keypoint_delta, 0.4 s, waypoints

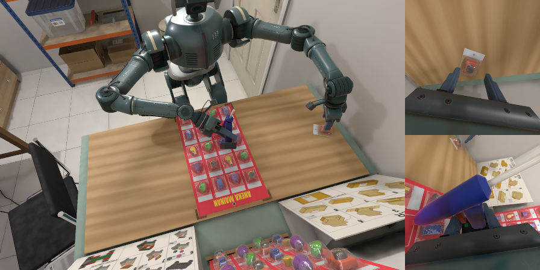R 84 711 411, 85 37 -37, 20 -88 -43, 44. L 498 748 502, 23 97 -3, 18 -1 98, 56. Base. Camera 1661, -4 86 51, 100 5 0

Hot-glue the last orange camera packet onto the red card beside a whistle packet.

R500499500501497499499505502 L521500495505500490490499493 B500500500
